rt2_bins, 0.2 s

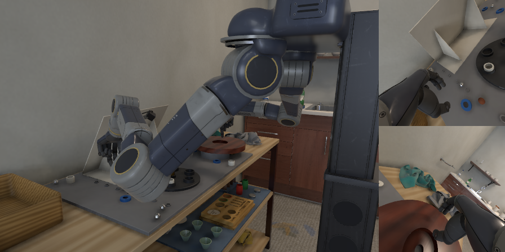R 507 -596 117, 11 -29 -95, 32 -89 31, 47, tips 14 16 125, 24 78 126, 6 78 125, -10 40 66, -21 39 60. L 560 134 138, 0 0 -100, -94 34 0, 38, tips 15 -20 124, 24 -73 125, 6 -73 125, -10 -40 66, -21 -39 60. Base. Camera -110 762 455, 51 -84 -20, -85 -52 1

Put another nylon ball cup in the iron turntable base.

0 114 148 128 136 131 119 131 128 128 128 128 127 128 128 128 128 128 128 128 128 128 128 128 128 128 128 128 128 155 128 128 128 128 128 128 128 128 128 128 128 128 128 128 128 128 128 128
